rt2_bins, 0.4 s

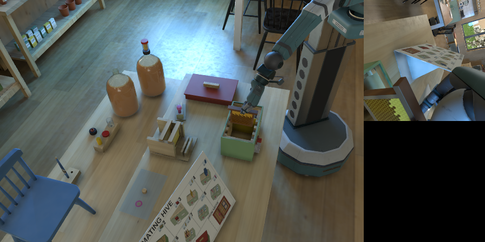R 356 -741 1050, -27 -41 -87, 82 -57 1, 6, tips 16 32 124, 16 62 125, 7 45 64. Base. Camera 1246 -1181 2065, -66 12 -74, 27 96 -8

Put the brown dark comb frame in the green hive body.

0 129 128 123 128 128 128 255 128 128 128 128 128 128 128 128 128 128 128 128
